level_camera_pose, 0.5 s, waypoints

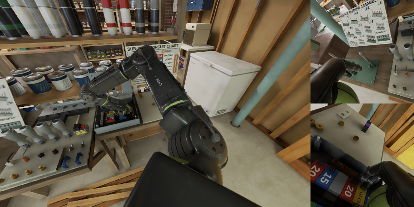R -201 452 448, -1 100 8, 96 -1 29, 34, tips 15 23 124, 24 72 125, 6 72 124, -11 43 56, -22 42 51. L -550 210 61, 0 100 0, 88 0 -48, 96, tips 15 12 123, 21 -106 124, 4 -106 125, -13 -107 122, -28 -104 102. Base. Head -61 40. Camera 1355, 0 64 77, 100 0 0
R450613362499600508596499529034t500500500i500500500m500500500r500500500l500500500 L362552265500600500588500452096t500500500i500500500m500500500r500500500l500500500 B500500500 E500500

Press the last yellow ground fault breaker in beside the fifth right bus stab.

R450614362499600508596499529043t500495500i500505500m500505500l501500501 L362552266
